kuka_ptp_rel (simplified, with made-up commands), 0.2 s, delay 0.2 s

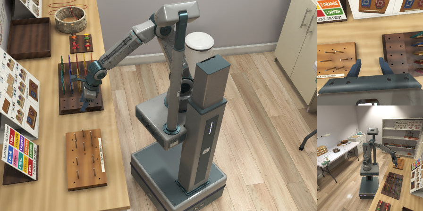R joints -67 14 13 110 -14 35 23, 181 509 132, 16 36 -92, 92 -39 0, 54. Torso joints 389. Base. Camera -1066 977 1458, 56 -42 -71, -56 -82 4

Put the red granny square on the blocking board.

PTP_REL {A1 8.38, A2 -2.21, A3 0.20, A4 2.02, A5 7.93, A6 -1.92, A7 -13.96}
GRIP(110.0)
